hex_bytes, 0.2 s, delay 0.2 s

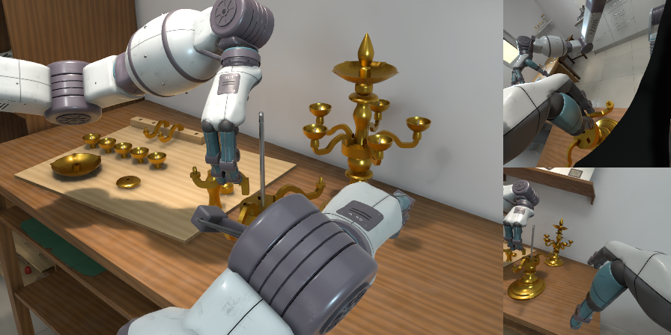R 96 387 565, 3 86 52, 65 -41 64, 119, tips 21 -14 152, 30 130 154, 6 130 155. L -46 426 900, 7 100 -1, 18 0 98, 3, tips 22 -45 153, 34 -68 155, 9 -68 154. Base. Camera 664, -1 42 91, 100 3 0

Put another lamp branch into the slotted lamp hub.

8008008008008008000008008008008008008008008008007F57F5813800800800FFF800800800800800800800800800800800800
